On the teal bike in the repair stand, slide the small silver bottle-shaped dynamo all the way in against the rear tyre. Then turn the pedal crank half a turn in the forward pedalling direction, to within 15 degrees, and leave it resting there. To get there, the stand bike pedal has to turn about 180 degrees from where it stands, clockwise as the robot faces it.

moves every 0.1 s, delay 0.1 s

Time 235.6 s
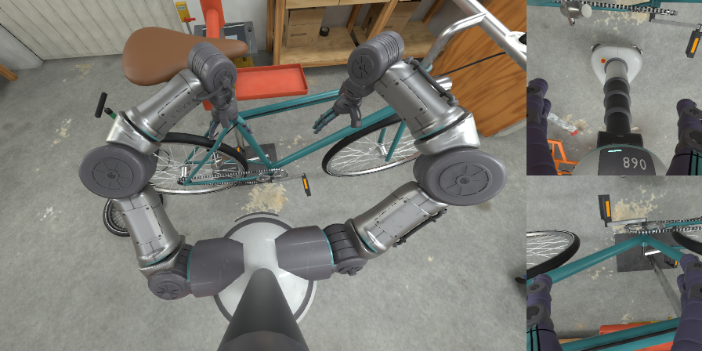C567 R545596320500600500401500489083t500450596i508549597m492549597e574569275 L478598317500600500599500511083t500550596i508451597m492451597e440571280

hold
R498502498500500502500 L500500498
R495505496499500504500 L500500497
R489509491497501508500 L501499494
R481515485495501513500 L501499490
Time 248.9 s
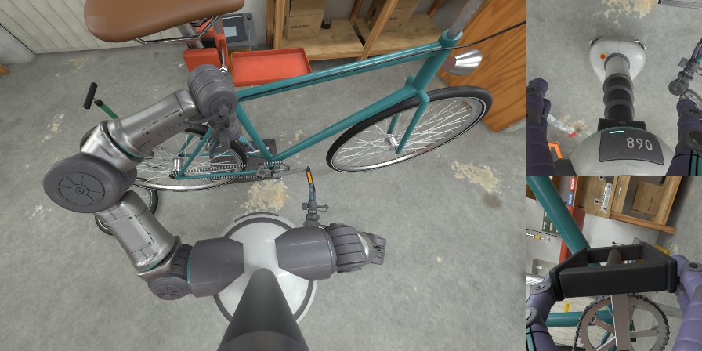C567 R554694312509493599532595504073t500457596i508542597m492542597e583657249 L479598304500600500599500511083t500550596i508451597m492451597e434568274

R503529501499510520500
R502535500498511524500
R498538500497512526500
R494539500495512527500
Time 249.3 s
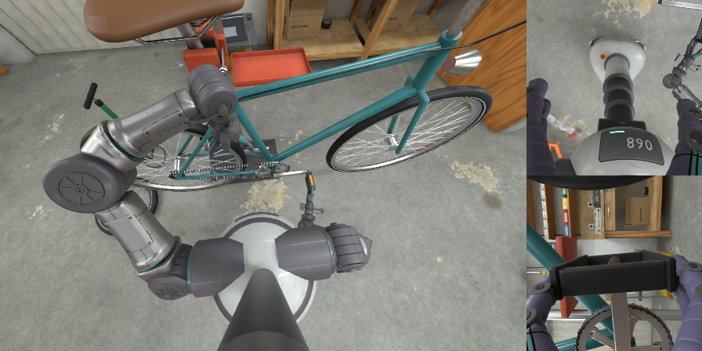C567 R556707312524499597502600500073t500457596i508541597m492541597e574664249 L479598304500600500599500511083t500550596i508451597m492451597e434568274

R490539499494512527500
R486538499493511527500
R481536499492510527500
R478534498491509527500
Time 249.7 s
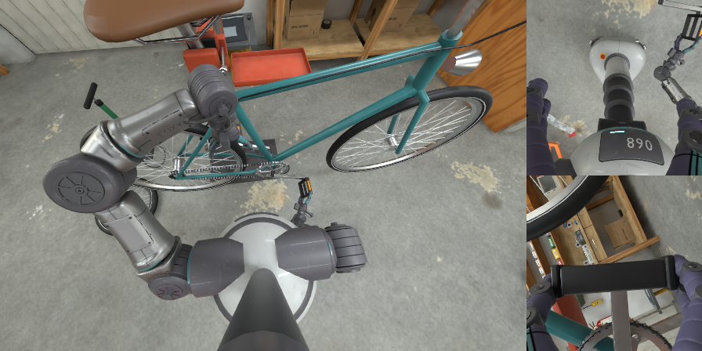C567 R553724312537520591461592496073t500457596i508541597m492541597e561670252 L479598304500600500599500511083t500550596i508451597m492451597e434568274

R474531498490508527500
R471529498489507527500
R467526497489506528500
R465522497489505528500
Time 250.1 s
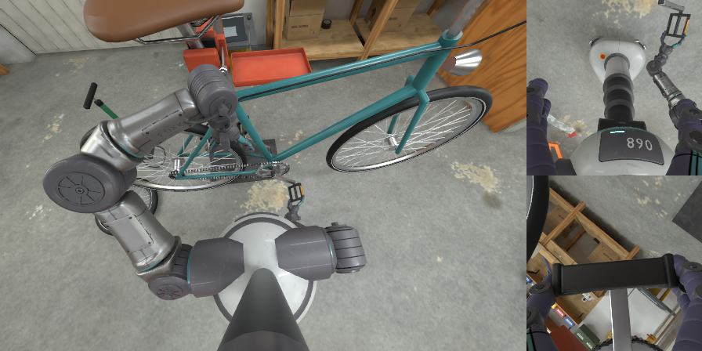C567 R544737311535544583430571492073t500457596i508541597m492541597e551672255 L479598304500600500599500511083t500550596i508451597m492451597e434568274

R462518497489504527500e489499509
R460514497489503527500e491499511
R459509497489501528500e493499507
R458505496490500528500
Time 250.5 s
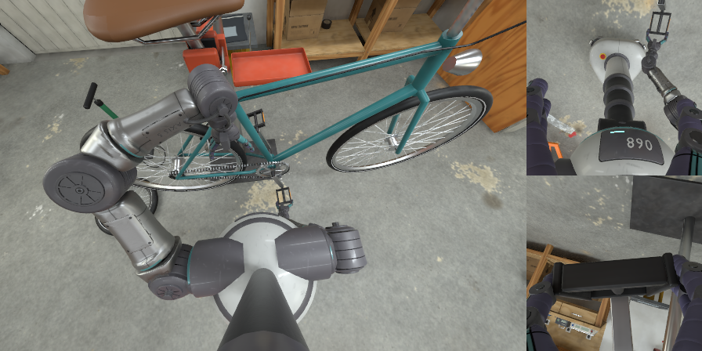C567 R527748309513570571405529490073t500457596i508541597m492542597e546672258 L479598304500600500599500511083t500550596i508451597m492451597e434568274

R458501496490500528500
R458496496491499528500
R459491496492499528500
R460488497492499528500
